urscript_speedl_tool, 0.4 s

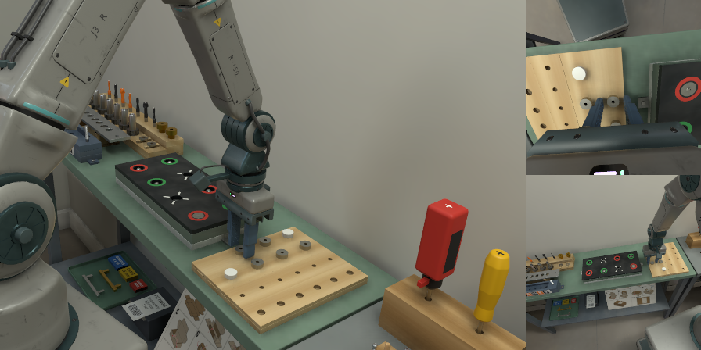R -6 519 827, -1 100 0, -60 0 80, 36. Base. Camera 552, 3 42 91, 100 -6 0

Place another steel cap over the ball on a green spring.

speedl(in_tool([0.000, 0.000, 0.000, 0.00, 0.00, 0.00]), a=5)
rq_move(227)
set_base([0.000, 0.000, 0.000])
